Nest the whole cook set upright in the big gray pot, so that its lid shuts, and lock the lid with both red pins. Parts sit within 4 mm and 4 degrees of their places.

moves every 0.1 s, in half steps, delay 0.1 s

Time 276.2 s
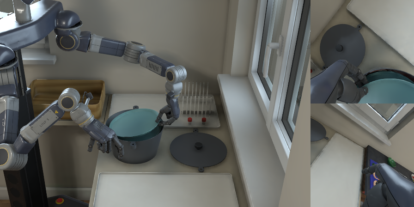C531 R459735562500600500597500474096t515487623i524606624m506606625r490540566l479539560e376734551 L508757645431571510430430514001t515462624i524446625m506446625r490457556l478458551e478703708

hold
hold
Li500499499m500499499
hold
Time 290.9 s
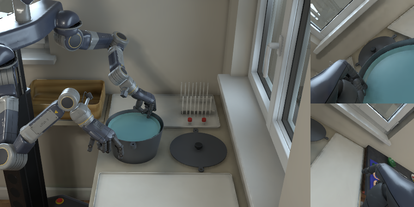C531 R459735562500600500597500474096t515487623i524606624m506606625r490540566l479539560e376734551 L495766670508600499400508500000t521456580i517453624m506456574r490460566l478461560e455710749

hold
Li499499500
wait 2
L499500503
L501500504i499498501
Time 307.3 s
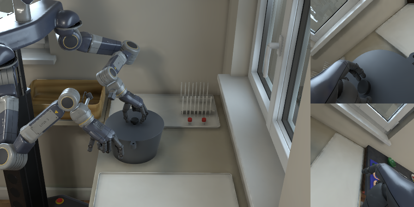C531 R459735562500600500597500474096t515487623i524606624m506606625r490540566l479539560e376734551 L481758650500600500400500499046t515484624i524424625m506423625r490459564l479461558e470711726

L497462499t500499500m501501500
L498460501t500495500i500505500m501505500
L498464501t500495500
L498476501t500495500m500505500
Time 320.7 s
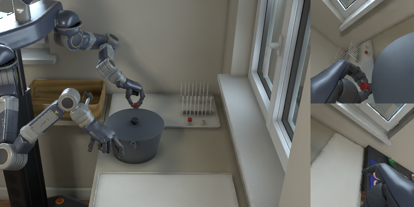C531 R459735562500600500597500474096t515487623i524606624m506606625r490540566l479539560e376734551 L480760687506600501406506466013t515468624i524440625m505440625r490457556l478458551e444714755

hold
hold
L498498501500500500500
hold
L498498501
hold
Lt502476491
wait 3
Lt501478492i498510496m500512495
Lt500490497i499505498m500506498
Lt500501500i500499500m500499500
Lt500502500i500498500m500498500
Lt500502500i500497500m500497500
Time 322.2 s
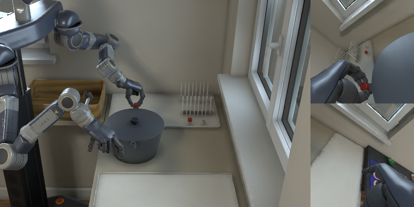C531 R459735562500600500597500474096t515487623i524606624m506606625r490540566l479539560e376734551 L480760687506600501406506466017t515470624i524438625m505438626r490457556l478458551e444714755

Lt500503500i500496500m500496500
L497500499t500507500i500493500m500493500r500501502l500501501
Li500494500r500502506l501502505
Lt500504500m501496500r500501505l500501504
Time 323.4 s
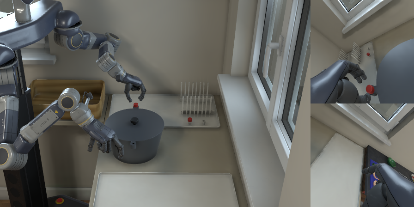C531 R459735562500600500597500474096t515487623i524606624m506606625r490540566l479539560e376734551 L480751687506600501406506466032t515477624i524430625m506430626r490459565l479461559e446713754

L499478498r500501501
L497490499
hold
hold
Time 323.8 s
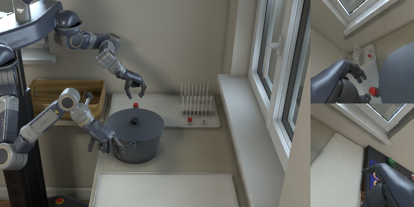C531 R459735562500600500597500474096t515487623i524606624m506606625r490540566l479539560e376734551 L480748687506600501406506466032t515477624i524430625m506430626r490460566l479461559e447713754

hold
L498500501
L499500503
Le501492504
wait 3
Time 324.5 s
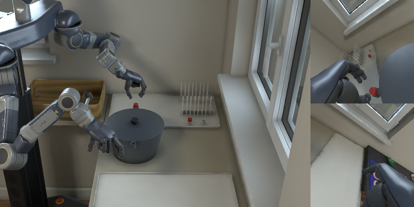C531 R459735562500600500597500474096t515487623i524606624m506606625r490540566l479539560e376734551 L480748687506600501406506466032t515477624i524430625m506430626r490460566l479461559e447712754

hold
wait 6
L522504507
L549510512
L571514519
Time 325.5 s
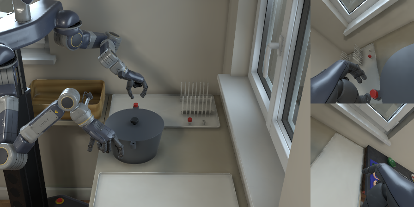C531 R459735562500600500597500474096t515487623i524606624m506606625r490540566l479539560e376734551 L484749688506600502406506466032t515477624i524430625m506430626r490460566l479461559e446711755

L585516522e498486508
L591522523e505488504
L591528523e508496497
L591536523501500497500e512502492
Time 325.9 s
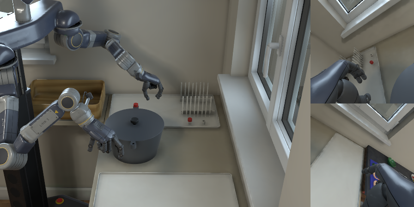C531 R459735562500600500597500474096t515487623i524606624m506606625r490540566l479539560e376734551 L503754693506600502406506466032t515477624i524430625m506430626r490460566l479461559e446709756

L587544521e515506487
L584550520e516512482
L581554520e520512477
L581556520e525512473
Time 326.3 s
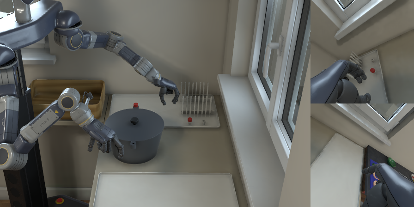C531 R459735562500600500597500474096t515487623i524606624m506606625r490540566l479539560e376734551 L524766698506600502406506466032t515477624i524430625m506430626r490460566l479461559e450710753

L578556519e527514469
L572550517e528512466
L563544515e528510466
L551536511
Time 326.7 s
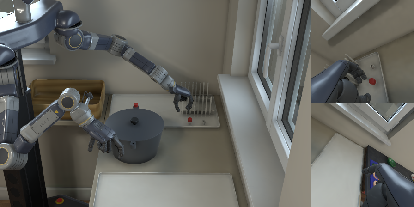C531 R459735562500600500597500474096t515487623i524606624m506606625r490540566l479539560e376734551 L541777702506600502406506466032t515477624i524430625m506430626r490460566l479461559e456713746

L536526507
L517514503
L503504501
hold
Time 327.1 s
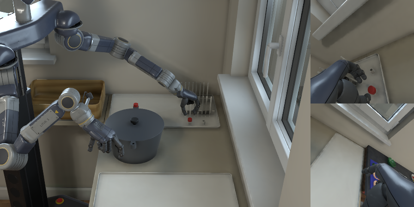C531 R459735562500600500597500474096t515487623i524606624m506606625r490540566l479539560e376734551 L546781703506600502406507466032t515477624i524430625m506430626r490460566l479461559e458714743

hold
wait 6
L497500499
L499512498
L499524498502500499500
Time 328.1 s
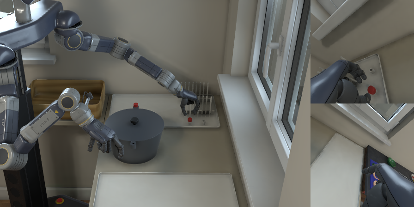C531 R459735562500600500597500474096t515487623i524606624m506606625r490540566l479539560e376734551 L546781703507600502406507466032t515477624i524430625m506430626r490460566l479461559e458714743

L499528498
L497526499t500496500i499503500m500505499
L497524499t500495500i499504500
L497522499500500500500t500495500i500504500m500505500e505504489
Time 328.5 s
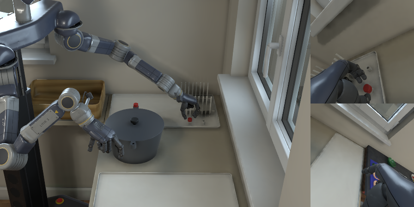C531 R459735562500600500597500474096t515487623i524606624m506606625r490540566l479539560e376734551 L546788703507600503406507466028t515475624i524431625m506432625r490460566l479461559e457717741

L497514499t500496500i500504500m500504500
Lt500496500i500504500m500504500
Lt500496500i500504500m500505500
Lt500496500i500504500m500500501
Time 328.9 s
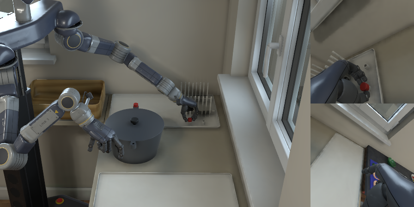C531 R459735562500600500597500474096t515487623i524606624m506606625r490540566l479539560e376734551 L546790703507600503406507466018t515470624i524437625m506437625r490460566l479461559e458717740

Lt500501500i500504500m500499500
Lt500499499i500500501m500502499
Lt501489497i499503499m500507497r500500499l500500499
Lt502481494i499507497m499510496r500500497l500500497
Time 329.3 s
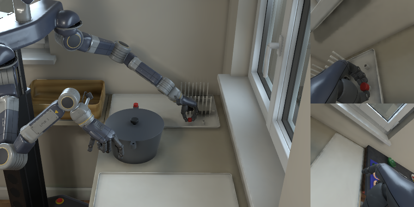C531 R459735562500600500597500474096t515487623i524606624m506606625r490540566l479539560e376734551 L546790703507600503406507466017t515470624i524438626m506438626r490460566l479461559e458717740

Lt502481494i499509496l501500497
Lm499510496r500500497
Lm500510496r500500497l501499497
Li498507498
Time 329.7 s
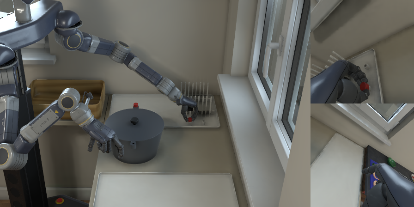C531 R459735562500600500597500474096t515487623i524606624m506606625r490540566l479539560e376734551 L546790703507600503406507466013t515468624i524440624m506439625r490460562l479461556e458717740

Lt501482494r500500497l500500498
Lr500499497l500500498
hold
L498492501
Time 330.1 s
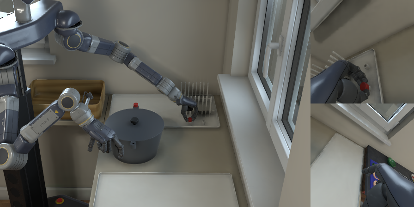C531 R459735562500600500597500474096t515487623i524606624m506606625r490540566l479539560e376734551 L546790703507600502406507466013t515467624i524440625m506439625r490460559l479460554e458717740

L498472501r500499498l500499499
L495452496
L485434481500502500500
L474424465500506500500r500499499l500499499e506470515
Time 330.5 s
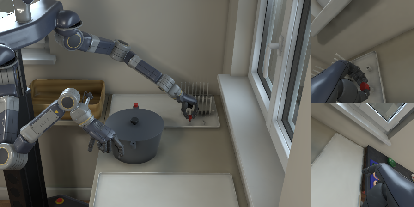C531 R459735562500600500597500474096t515487623i524606624m506606625r490540566l479539560e376734551 L546783702507600502406507466013t515467624i524440625m506439625r490459557l478459552e458715742

L464420454500508500500t501481494e509466513
L460420448500508500500t501479492i499509497m500511495r499499499e510468508
L459420446500508500500t501477491i498510496m500513494e513472501
L456424443501508502500i498511496e518472495
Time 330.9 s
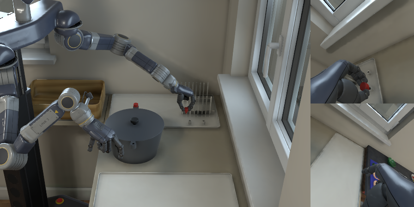C531 R459735562500600500597500474096t515487623i524606624m506606625r490540566l479539560e376734551 L538766692508600502404508471013t515467624i524440625m506438625r490458556l478458551e459708745

L452432436501508502500t501477491r500499500e523476487
L447442429500510500500e524480482
L444454424498510501500e525488473
L442466421498508501500e530492463
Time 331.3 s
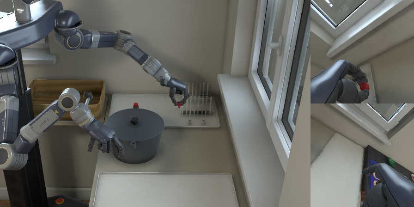C531 R459735562500600500597500474096t515487623i524606624m506606625r490540566l479539560e376734551 L529753680508600502403508477013t515467624i524440625m507438625r490457556l478458551e463704743

L441478419500508500500e532496454
L438488416500508500500e532502447
L436496416500508500500e532506440
L437498417500508500500e530506434
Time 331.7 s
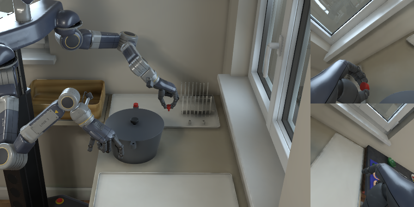C531 R459735562500600500597500474096t515487623i524606624m506606625r490540566l479539560e376734551 L516748662508600501402508483013t515467624i524440625m507438625r490457556l478458551e469703734

L438500416501508502500e528508428
L438500416501508502500e525508423
L437504417500508500500e521508421
L437506417498508501500e515508419
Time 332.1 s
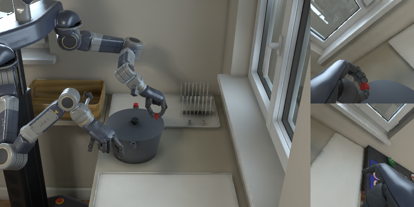C531 R459735562500600500597500474096t515487623i524606624m506606625r490540566l479539560e376734551 L503748643507600501401507489013t515467624i524440625m507438625r490457556l478458551e475705718

L437510417498510501500e509508414
L439512421500510500500e502510414
L443514427500508500500e498510419
L452514436500506500500i498509497e495508428
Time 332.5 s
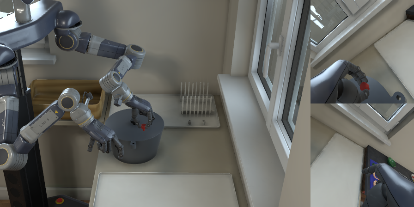C531 R459735561500600500597500474096t515487623i524606624m506606625r490540566l479539560e376734551 L488751623507600501400507497013t515467624i524440625m507438625r490457556l478458551e477707695

L461510449e492508442
L471506464498504501500e493504461
L484504484
L496500498
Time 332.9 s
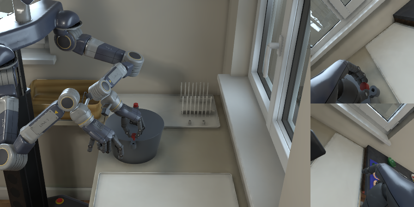C531 R459735561500600500597500474096t515487623i524606624m506606625r490540566l479539560e376734551 L480753612507600500400507500013t515467624i524440625m507438625r490457556l478458551e476708686

hold
hold
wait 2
L499498503
hold
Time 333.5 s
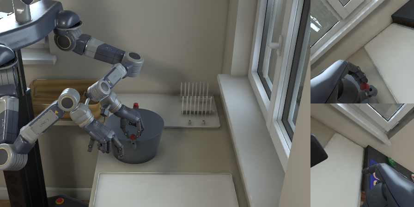C531 R459735561500600500597500474096t515487623i524606624m506606625r490540566l479539560e376734551 L480753612507600500400507500013t515467624i524440625m507438625r490457556l478458551e476708686

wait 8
L499504503
L499508503499500498500
L499510503m499514494
L499510503
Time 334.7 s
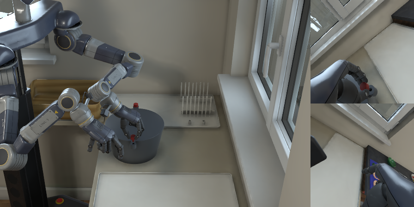C531 R459735561500600500597500474096t515487623i524606624m506606625r490540566l479539560e376734551 L481754613507600500400507500013t515467624i524440625m507438625r490457556l478458551e476708687

L498512501
L497512502
L497510502
L499510503
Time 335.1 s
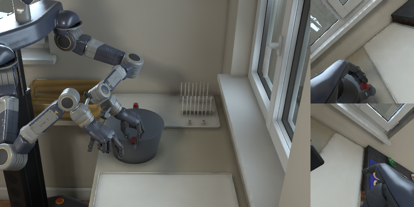C531 R459735561500600500597500474096t515487623i524606624m506606625r490540566l479539560e376734551 L480757613507600499400507500013t515467624i524440625m507438625r490457556l478458551e475710687

L499512503
L499514503
L499514503
L499512503
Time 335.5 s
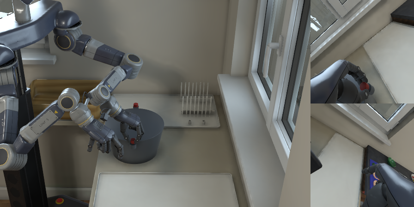C531 R459735561500600500597500474096t515487623i524606624m506606625r490540566l479539560e376734551 L480758613508600499400508500013t515467624i524440625m507438625r490457556l478458551e475711687

L499498503
hold
Lm498515493
hold
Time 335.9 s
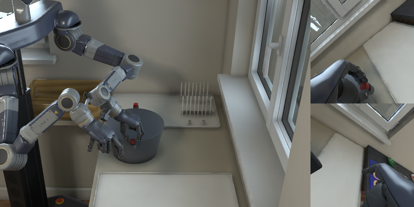C531 R459735561500600500597500474096t515487623i524606624m506606625r490540566l479539560e376734551 L480759613507600499400507500013t515467624i524440625m507438625r490457556l478458551e475711687

hold
hold
hold
L499506503
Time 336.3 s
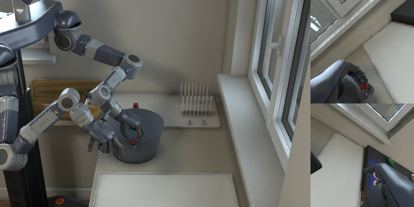C531 R459735561500600500597500474096t515487623i524606624m506606625r490540566l479539560e376734551 L480758612507600499400507500013t515467624i524440625m505439625r490457556l478458551e475711687

L499512503
L501518504
L501522504
L501520504
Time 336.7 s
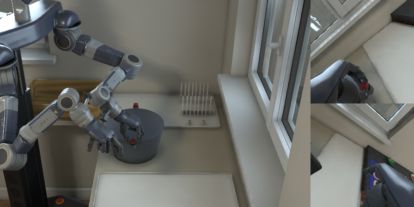C531 R459735561500600500597500474096t515487623i524606624m506606625r490540566l479539560e376734551 L480759612508600499400508500012t515467624i524440625m505439625r490457556l478458551e474712687

hold
L501506504
L501500504
L501498504
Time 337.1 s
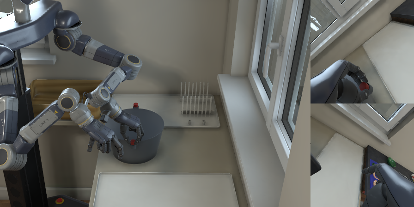C531 R459735561500600500597500474096t515487623i524606624m506606625r490540566l479539560e376734551 L480760612507600499400507500013t515467624i524440625m505439625r490457556l478458551e474712687

L501496504
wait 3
Lt500481493i499507498m501511495
Lt500493498i500503499m500504498
Lt500501500i500499500m499500500
Lt500502500i500498500m499498500
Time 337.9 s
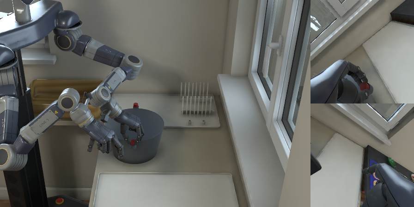C531 R459735561500600500597500474096t515487623i524606624m506606625r490540566l479539560e376734551 L480760613507600499400507500014t515468624i524440625m505439625r490457556l478458551e474712688

Lt500502500i499497500m500497500
Lt500503500i500496500m500496500
Lt499507500i500493500m501493500r500500503l500501501
Lr500503506l501502505
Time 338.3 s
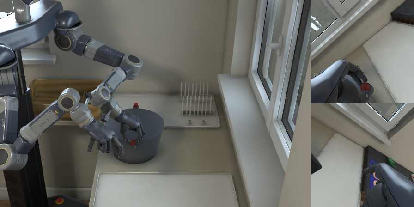C531 R459735561500600500597500474096t515487623i524606624m506606625r490540566l479539560e376734551 L481760613507600499400507500020t515471624i524436625m504436625r490457556l478458551e474712688

Lt500504500i500496500m501496500r500501504l500501504
Lr500502505l500501503
L497496502m501499500r500501505l500500502
L497484502m501500500r500502503
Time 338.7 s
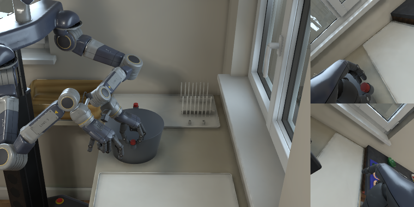C531 R459735561500600500597500474096t515487623i524606624m506606625r490540566l479539560e376734551 L481760613507600499400507500032t515477624i524430625m506430625r490459563l478460556e474712688

L498466501t500503500i500496500m501497500r500500502l501500502
L498450504t500512500i500488500m500488500e508476494
L498442508t500519500i500480500m500480500l500500502e511470498
L499436520t500525500i500476500m500476500e513468508
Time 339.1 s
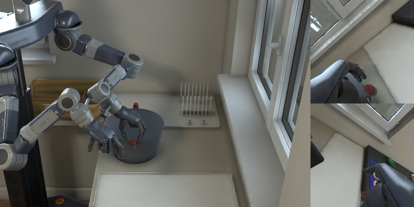C531 R459735561500600500597500474096t515487623i524606624m506606625r490540566l479539560e376734551 L481751613508600499400508500047t515484624i524422625m506422625r490460566l479460558e476707687

L498436533t500525499i500476499m500476500l500500501
L499446534e513468523
L499460530e512458518
L498478518l501501501e508470512
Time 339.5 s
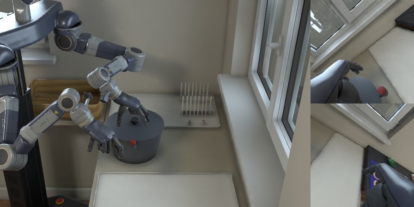C531 R459735561500600500597500474096t515487623i524606624m506606625r490540566l479539560e376734551 L481739619507600499400507500096t515511623i524394624m507395626r490460566l478460559e479700692

hold
hold
hold
hold
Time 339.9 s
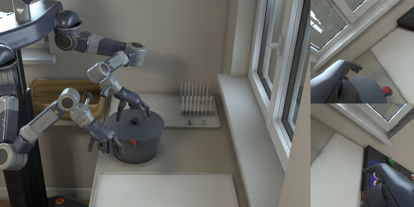C531 R459735561500600500597500474096t515487623i524606624m506606625r490540566l479539560e376734551 L480737620507600499400507500096t515512623i524394624m506394626r490460566l479461560e479699692

hold
hold
hold
hold
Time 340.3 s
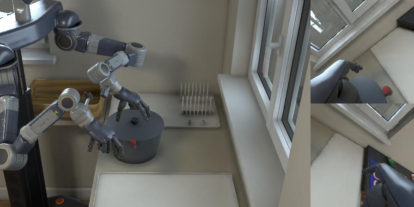C531 R459735561500600500597500474096t515487623i524606624m506606625r490540566l479539560e376734551 L480737620507600499400507500096t515512623i524394624m506394626r490460566l479461560e479699692

hold
hold
hold
hold
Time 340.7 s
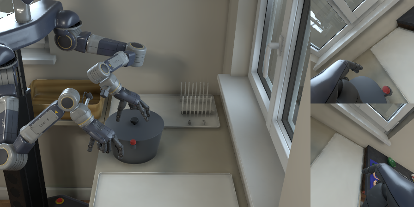C531 R459735561500600500597500474096t515487623i524606624m506606625r490540566l479539560e376734551 L480737620507600499400507500096t515512623i524394624m506394626r490460566l479461560e479699692

done
